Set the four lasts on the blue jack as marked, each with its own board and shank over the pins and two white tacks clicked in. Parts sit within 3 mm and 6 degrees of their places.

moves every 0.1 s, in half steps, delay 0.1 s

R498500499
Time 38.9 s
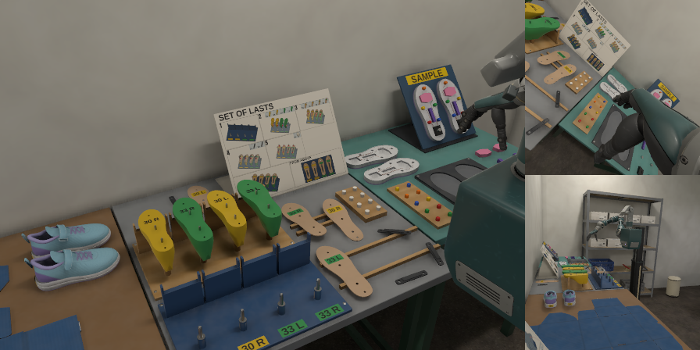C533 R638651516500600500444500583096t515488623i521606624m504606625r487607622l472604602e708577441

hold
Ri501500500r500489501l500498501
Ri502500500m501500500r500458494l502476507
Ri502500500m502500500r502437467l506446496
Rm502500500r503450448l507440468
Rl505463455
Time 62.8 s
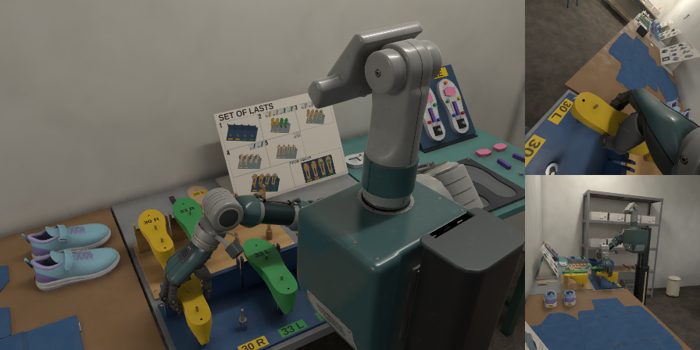C533 R458701432504600500410503456049t516514625i525576626m507579625r490543556l478542551e548681474

hold
R500500498
hold
hold
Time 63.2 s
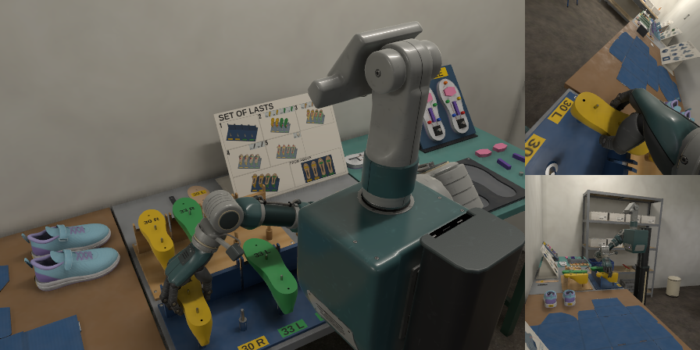C533 R458702432503600500410503456049t516514625i524576626m507579625r490543556l478542551e548681473

R501500498t502529494i498484497m499486497
Rt500509499i499495499m500496499
Rt500499500i500501500m500501500
Rt500499500i500501500
Rt500499500i500502500m500502500
Rt500499500i500502500m500502500
Rt500494499i500506500m500506500r500499502l500499501
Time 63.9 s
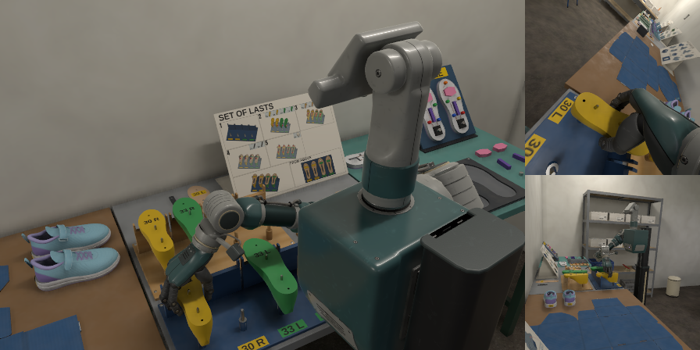C533 R458702432503600500410503456055t515511625i524579626m507581625r490543556l478542551e548681474

Rt500496500r500498503
Rt500499500m500502500r500497504l501498505
Rt500502500m500498500r500499506l500500504
R499496496t500503500r500500504l500499503
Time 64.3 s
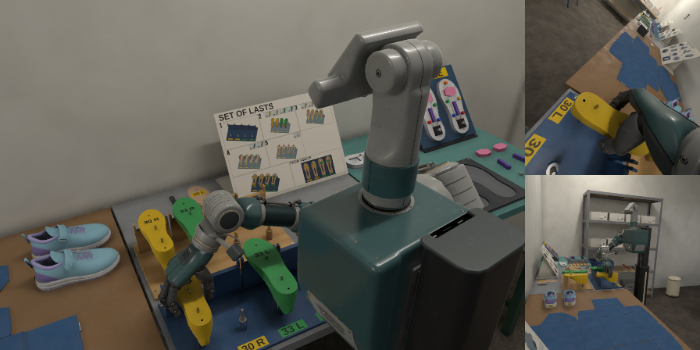C533 R458702432504600500410503456063t515507624i524584626m507586625r490541560l478540555e548681474

R499478496i499500500r500500504l500500502
R498458500t500498500i499503500m500503500
R493442512r500500502l501500502
R484438527i500502500r500500502
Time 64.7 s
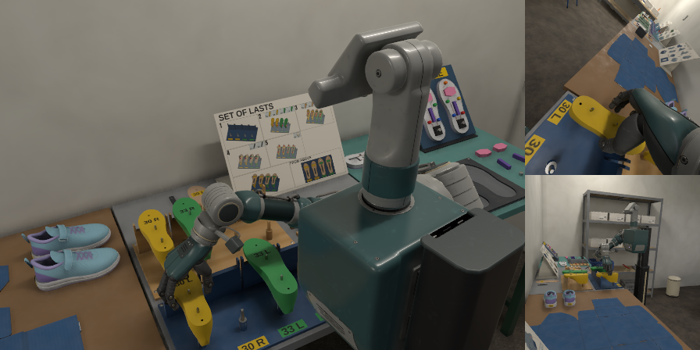C533 R458696433503600500410503456063t515508624i523586626m507585625r490540565l478540557e547679474

R471446555500500502500
R460462576l500500501
R453478589
R451490591500500502500
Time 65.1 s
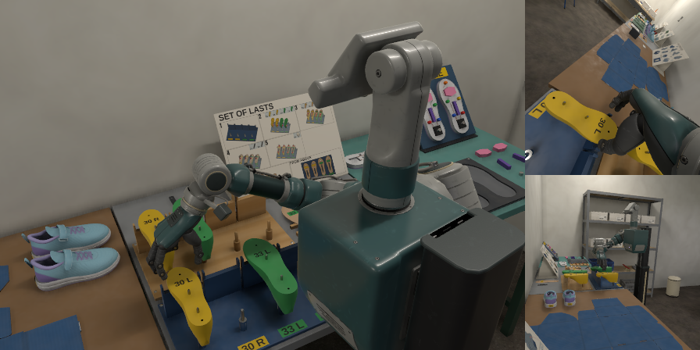C533 R451686446503600500410502456065t515507624i524587626m507587625r490540566l479540559e542671479

R452498593
R453502591501500504500
R453506591
R453510591
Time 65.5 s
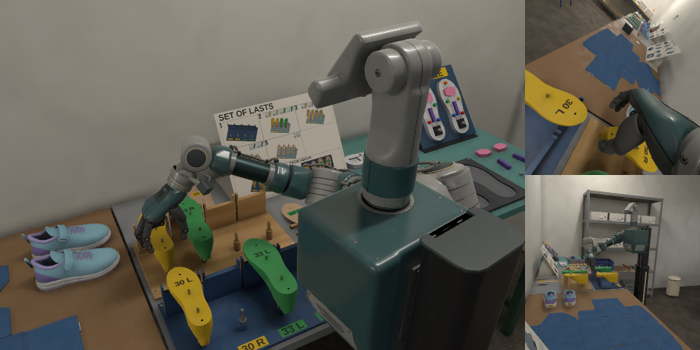C533 R440686467502600500410501456065t515507624i524587626m507587625r490540566l479540559e538664480

R454512586502500501500
R458512577503498503500
R469510557e468456496
R482506536e480462501
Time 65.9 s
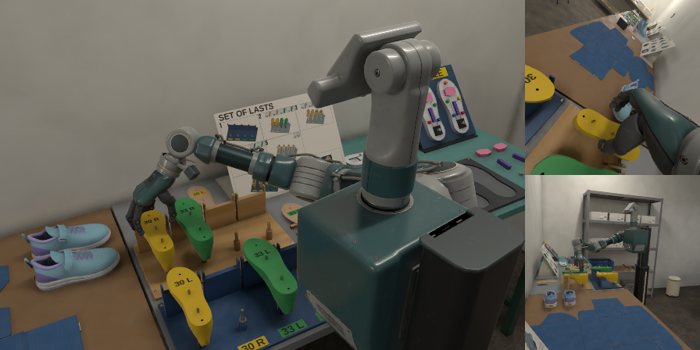C533 R430688485501600500411501455065t515507624i524587626m507587625r490540566l479540559e529656479

R492502517e490476501
Re496492499
hold
hold
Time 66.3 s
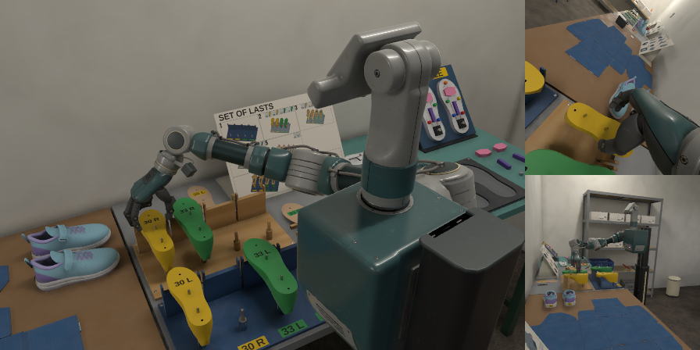C533 R428689489500600501411501455065t515507624i524587626m507587625r490540566l479540559e526651479

R501514498500502500500
R501532498e506504499
R501546498e504500501
R501550498e501504498
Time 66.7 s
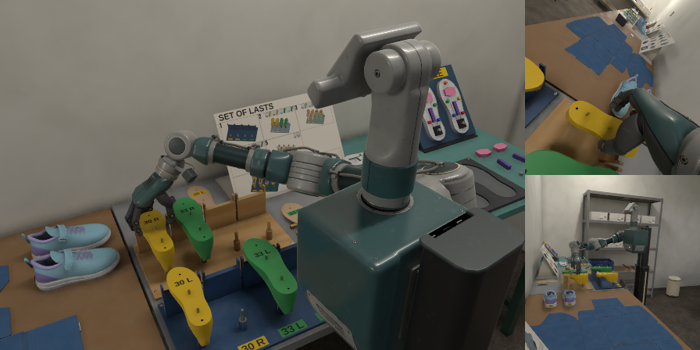C533 R429694489500600501410501456065t515507624i524587626m507587625r490540566l479540559e527652479

R501542498500500502500e500506498
R500526498e498502499
R500510498
R501502496
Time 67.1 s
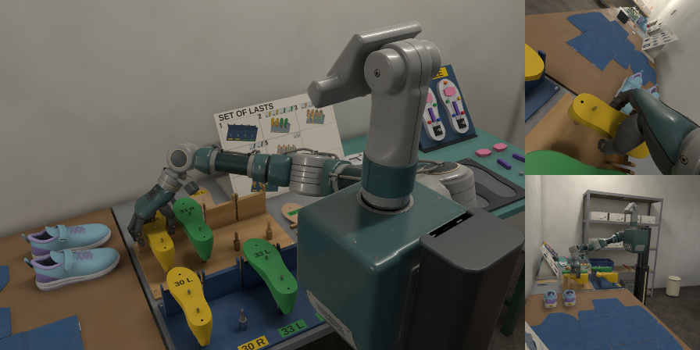C533 R428702489500600501410500456065t515507624i524587626m507587625r490540566l479540559e528653480

hold
Rt500506500i500496500m500495500
hold
Ri500496500m500495500
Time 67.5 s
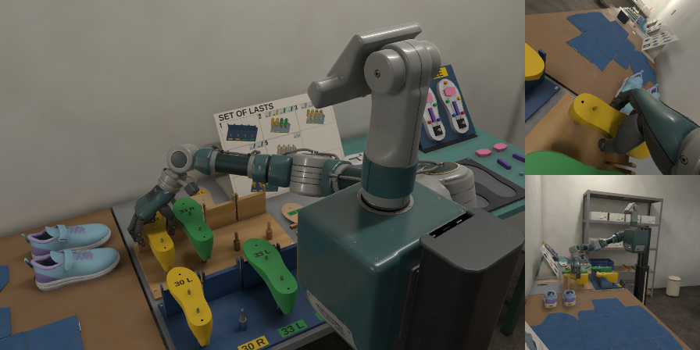C533 R428702489500600501410500455060t515509624i524584626m507584625r490540566l479540559e528653480

Rt499500500i500495500m500495500
Ri500495500m500495500
Rt500499500i500495500m499500500
Ri500495500
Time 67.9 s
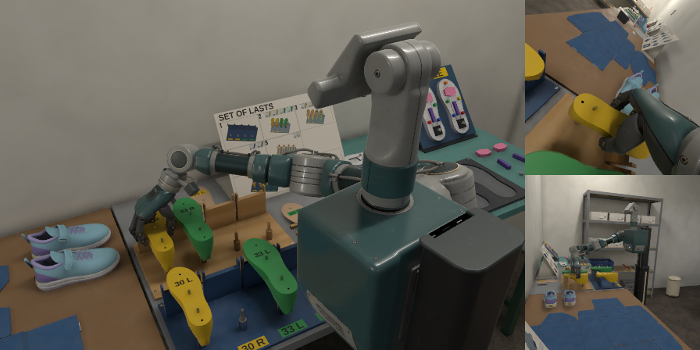C533 R428702489500600501410500455055t515510624i524579626m507580625r490540566l479540559e528653480

Ri500495500m500501500
Rt501515499i500493499m500492499r500500498l500500499
Rt502530495i499487497m500485496r500500497l500500498
Rt503542489i498480495m499480494l501500497
Rt503540489r500500497
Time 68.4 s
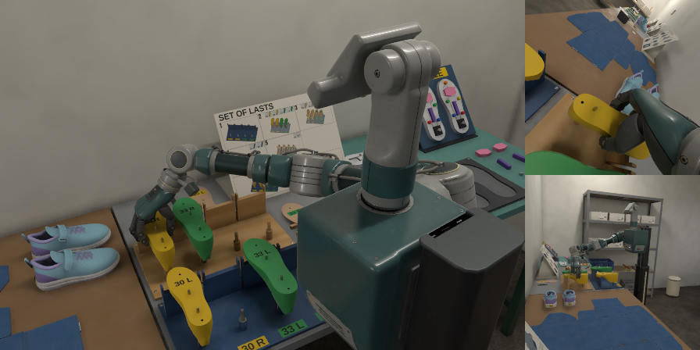C533 R428702489500600501410500455050t516512624i524576625m506579625r490540564l478540558e528653480

Rt503541488i498479495m499480494r500500497l501501498
Rr500500497l500500498
Rr500500497l500500498
hold
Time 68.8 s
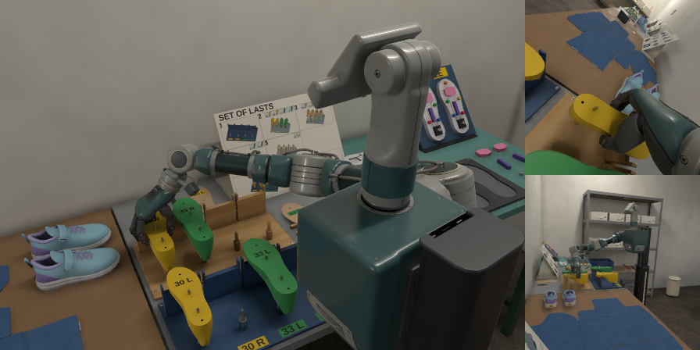C533 R429702489500600501410500455049t516513624i524576625m506578625r490540561l479540555e528653480

Rr500501497l500501498
R500488498
R500470498
R501444496r499501498l500501498
R505422495
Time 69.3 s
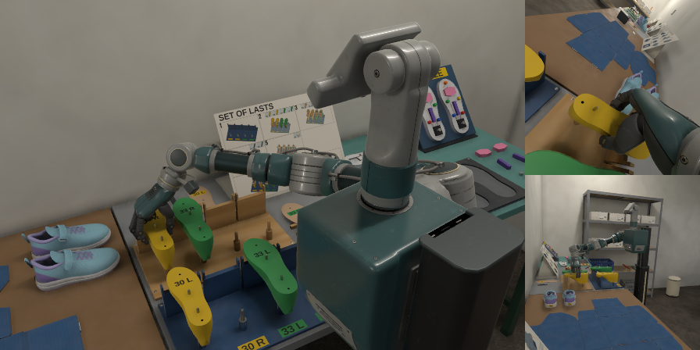C533 R428700489500600500411500455049t516513624i524576625m506578625r490541558l479541552e528652480

R517416485
R533424467
R552438452500500498500t502541488r500501499e550490535
R565452440e558498534
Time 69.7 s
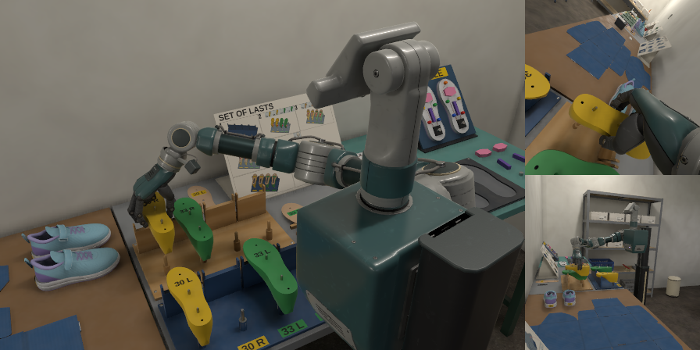C533 R432684486499600501410500456049t516513624i524576625m506578625r490542556l478542551e533647485

R571466432500500498500e561506530
R573478430e557512522
R575486429e554512519
R575494429497500497500e553512515
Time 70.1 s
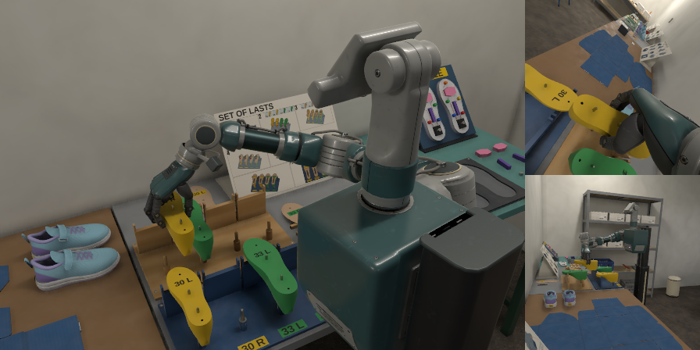C533 R447676472500600501410500456049t515513624i524576625m506579625r490543556l478542551e547648492

R574502427
R574508427
R572518428
R571526432
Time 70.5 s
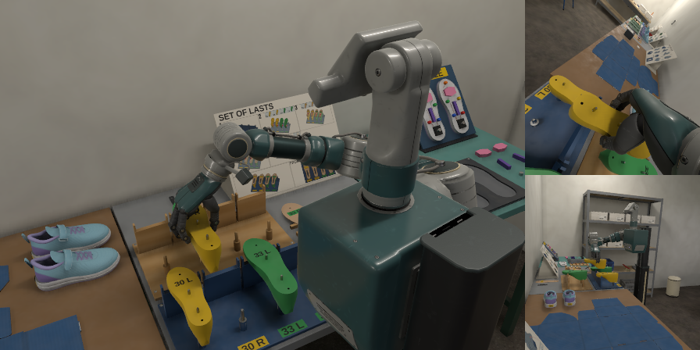C533 R464676457501600500410501456049t515513624i524576625m506579625r490543556l478542551e558652495

R563538438499498496500
R548552453
R529556468500500498500
R512546484
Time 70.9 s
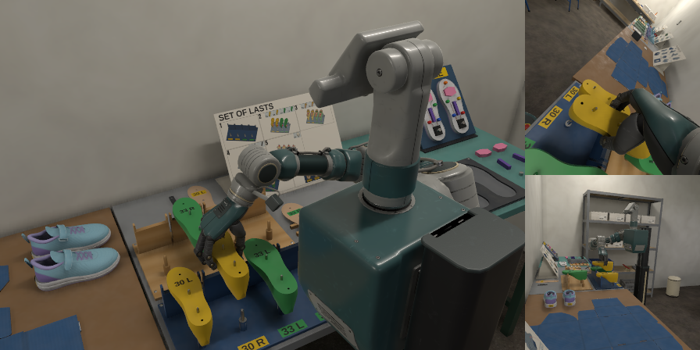C533 R477685445502600500411502455049t515513624i524576625m506579625r490543556l478542551e567658494

R502528493
R500510498
hold
hold
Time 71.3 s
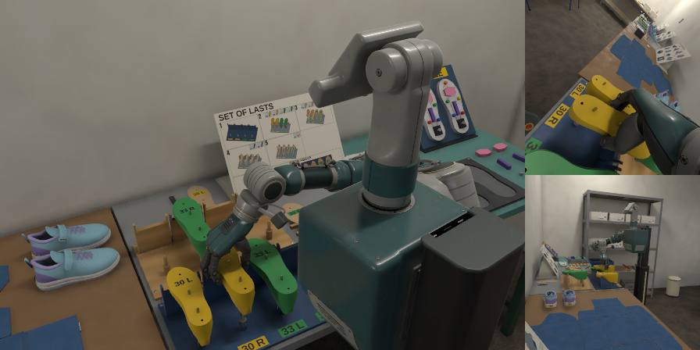C533 R479692443502600500410502456049t515513624i524576625m506579625r490543556l478542551e570662492

hold
R499500496
R501504496500502502500t504541488i497478495m500480494r500501500
R500508494499504502500
R500508494
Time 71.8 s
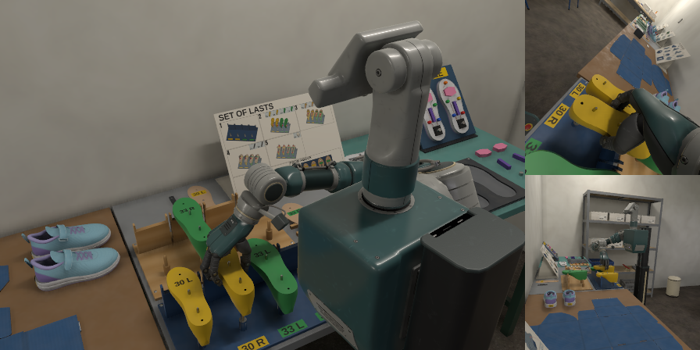C533 R479693443501600500410501456049t515513624i523576625m506578625r490543556l478542551e570662492

R499508496
R500508498
R500510498
R499508496
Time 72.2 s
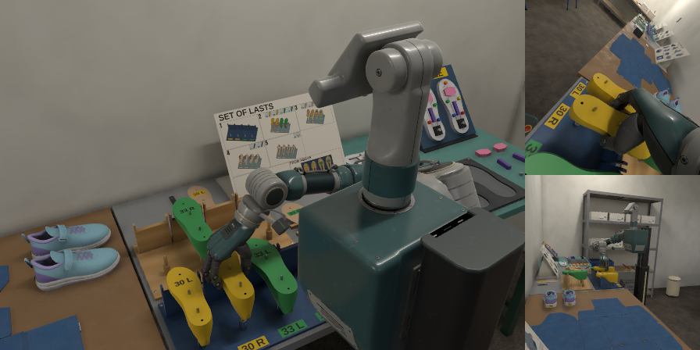C533 R479695443501600499410500457049t515513624i523576626m506578625r490543556l478542551e571664492

R499508496
R499508496
R500510498
R500508498
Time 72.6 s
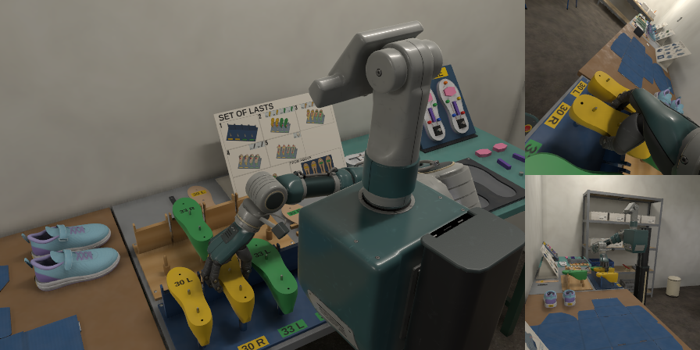C533 R479698443501600499410500457049t515513624i523576626m506578625r490543556l478542551e572665491

R499508496
R499508496
R500510498
R500510498
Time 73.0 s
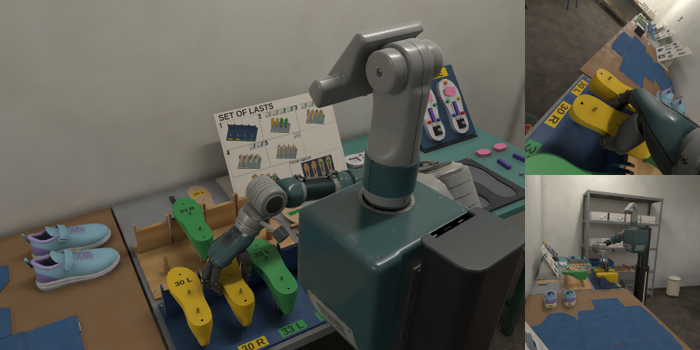C533 R479700443501600499410500457049t515513624i523576626m506578625r490543556l478542551e572666490

R500508498
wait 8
R501500496t502524496i499488498m500489498
Rt500502500i500499500m500499500
Rt500499500i500501500m500501500
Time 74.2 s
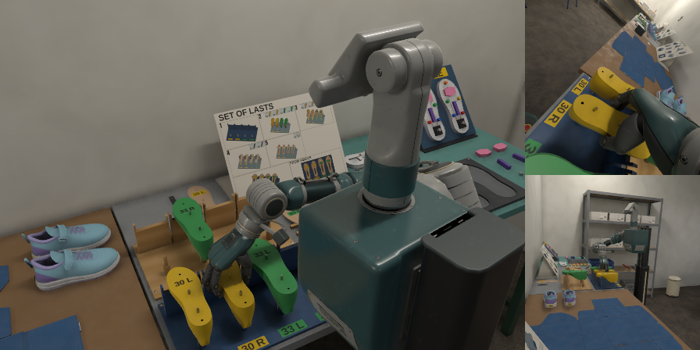C533 R479702443501600499410500457050t515513624i523576626m506579625r490543556l478542551e573667490

Rt500499500i500501500m500501500
R500500498t500499500i500502500m500502500
Rt500498500i500502500m500502500
Rt501494500i500507500m500506500r500499502l500499501
Rt500497500i500505500m500505500r500498506l501498505
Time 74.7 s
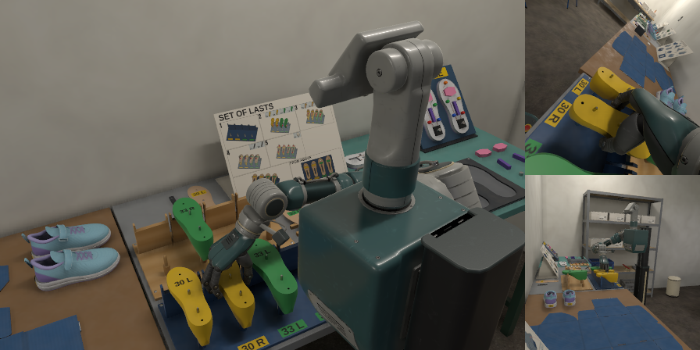C533 R479702443501600499410500457057t514509625i523580626m506582625r490543556l478542551e573667490

R500490498t501500500m500502500r500499504l500499504
R500472498t500503500m500498500r500497504l500499503
R497456503t500497500i500505500m500503500r500498504l501498503
R491450515
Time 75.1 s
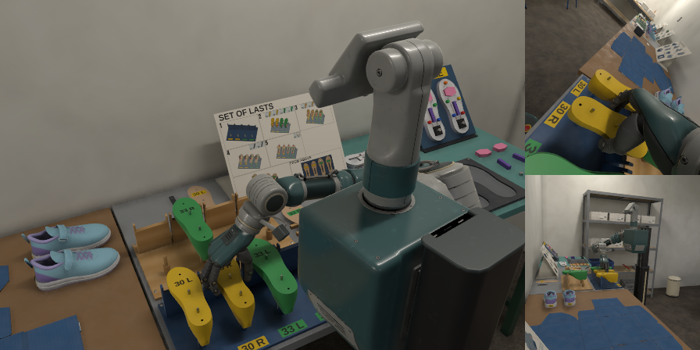C533 R479698443501600499410500457062t515508625i523584626m506585625r490540561l478540555e572666491

R480452536l501499502
R467464564502500500500t500499500r500500502l500500501
R457476581
R455486588r500501501l500501501
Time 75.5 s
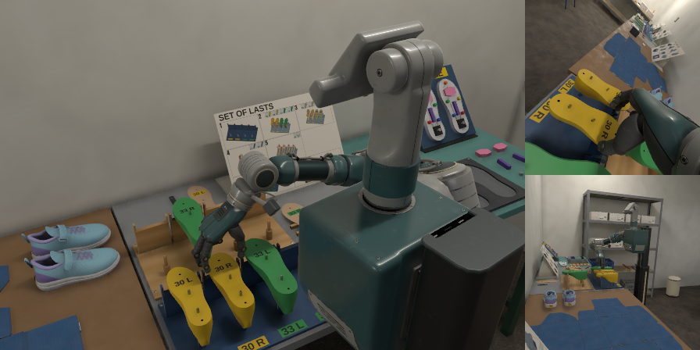C533 R474689454501600500410501457070t515504625i523589626m506589625r490539565l479538558e570660493

R453490591500498502500r500501501
R453496591l500501501
R453500591502500501500
R456502592
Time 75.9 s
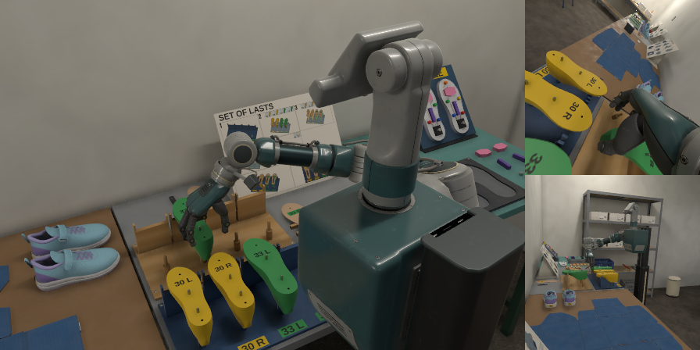C533 R463688474501600499410500456070t515504625i523589626m506589625r490540566l478539559e564656494

R457502590502498501500
R457504583
R462506570
R474504550
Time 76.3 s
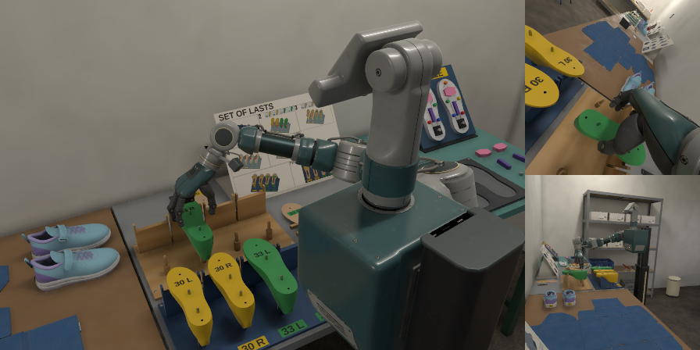C533 R454689494500600500411500455070t515504625i523589626m506589625r490540566l478539559e555653493

R485502529e479486497
R495500512
hold
hold
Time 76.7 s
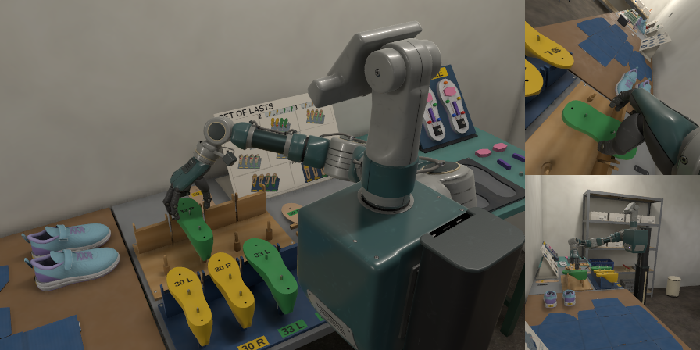C533 R451689500500600500411500455070t515504625i523589626m506589625r490540566l478539559e550651492

hold
R499516496
R499534496
R499546496
R499548496
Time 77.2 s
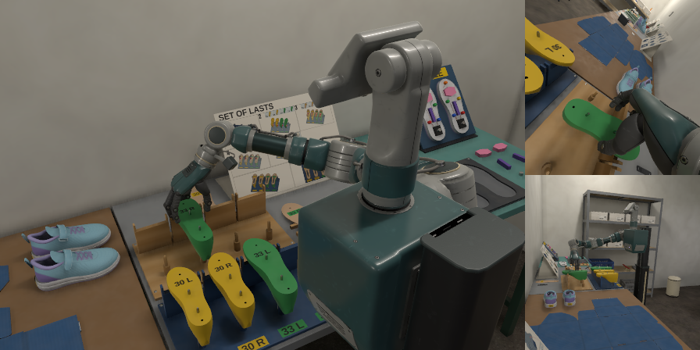C533 R451693500500600501411500455070t515504625i523589626m506589625r490540566l478539559e550653492

R499540496
R501526496
R501512496
R500504498
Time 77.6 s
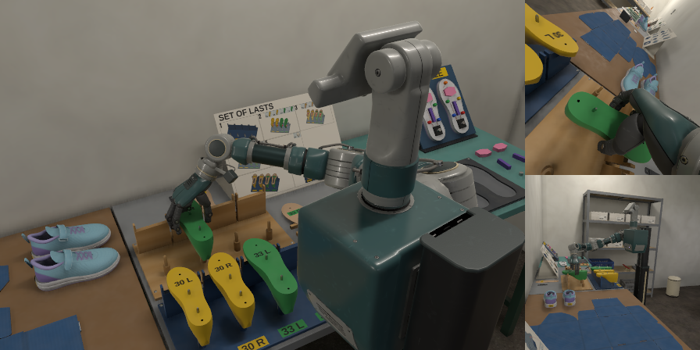C533 R451702500500600501411500455070t515504625i523589626m506589625r490540566l478539559e550657490

hold
Rt500502500i500499500m500497500
Rt500504500i500497500m500495500
Rm500495500
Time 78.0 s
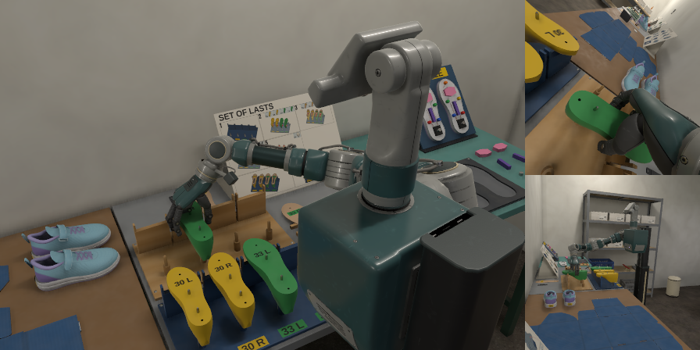C533 R451702500500600501411500455069t515504625i523589626m506588625r490540566l478539559e550657490

Rt500504500i500497500m500495500
Rt500504500i500496500m500495500
Rt500499500m500495500
Ri500496500m500500499
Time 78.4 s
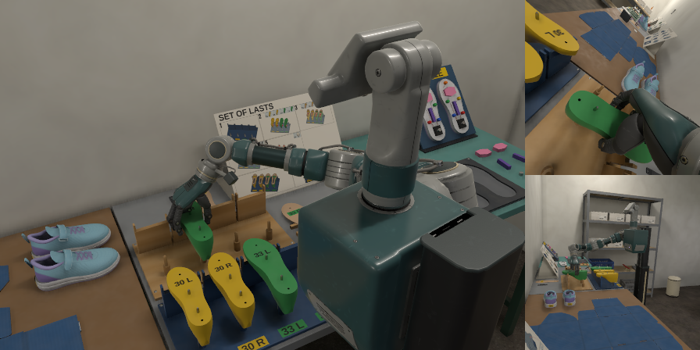C533 R451702500500600501411500455061t515508625i523584626m506583625r490540566l478539559e550657490

Ri500496500m500501500
Ri500496500
Ri500495500
Rt500507500i500497499m500496499
Rt501523498i499490499m500489498r500500497l501500498
Rt502537493i499483497m500483496
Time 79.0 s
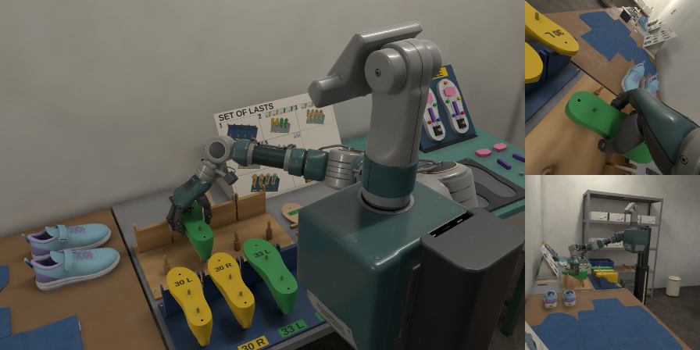C533 R451702500500600501411500455059t515507625i523579626m506582625r490540566l478539559e550657490

Rt503540491i499480496m499481495r500500497l501500497
Rt503541489i498477495m499479494r500500497
Rr500500497l500500498
Rr500500497l500500498
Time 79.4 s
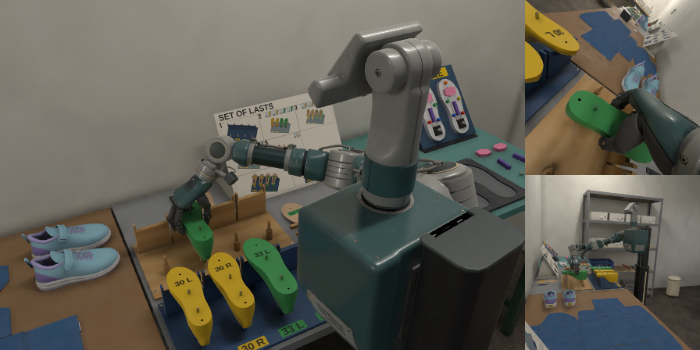C533 R451702500500600501411500455054t516510625i524579625m506581625r490540562l479539556e550657490

Rr500500497l500501498
hold
R500494498r500501497l500501498
R500478498
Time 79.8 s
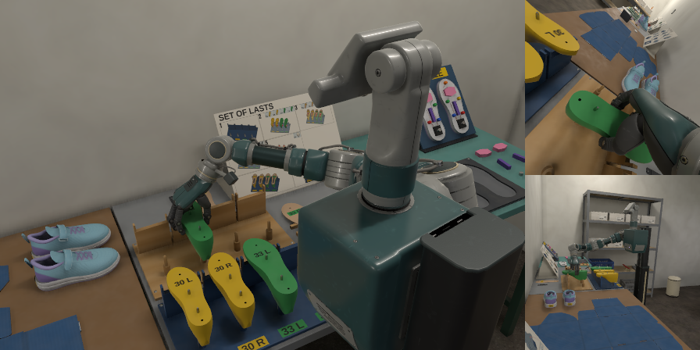C533 R451702500500600501411501455054t515510624i523579625m506581625r490540559l479540554e550657490

R501456496
R506432492t502540490r499501499l500501499
R516418490
R538418480e537470522
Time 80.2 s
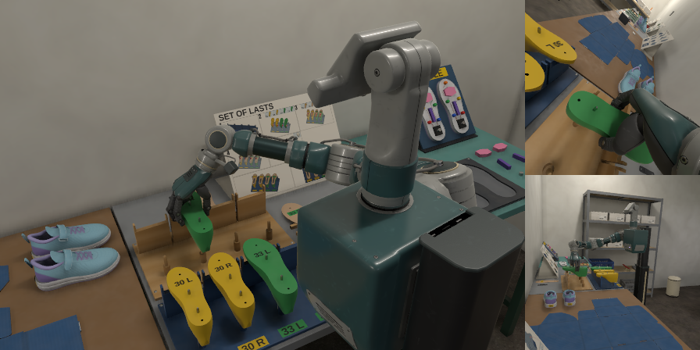C533 R452692499500600501411500455054t515510624i523578625m506581625r490541557l478541552e551654492

R562430468r500502499l500500499e560478524
R578444459e573490520
R584454456e576494515
R587464455e579496511
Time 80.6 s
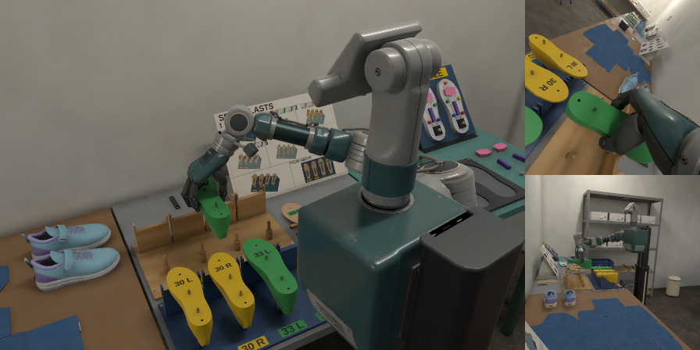C533 R466678493500600501410500455054t515510624i523578625m506581625r490543556l478542551e563650496

R589470454e580494506
R591476454499500496500e583496501
R593482451e584496497
R593490451e589496492
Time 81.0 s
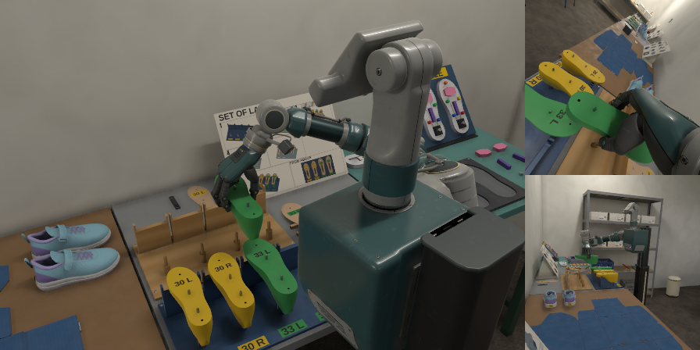C533 R486673483501600502410501456054t515510624i523578625m506581625r490543556l478541551e582649498

R593496453e591496485
R591504454e593494478
R591512452498500499500e596492471
R587528453e598490464
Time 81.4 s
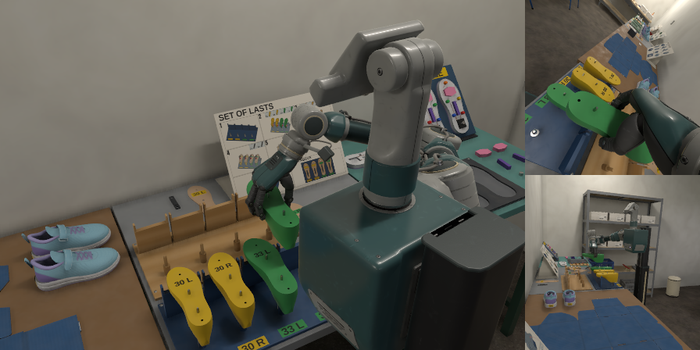C533 R507673473501600501410501456054t515510624i523578625m506581625r490543556l478541551e602647494

R580542459
R562558468
R542566477
R519558487500498498500
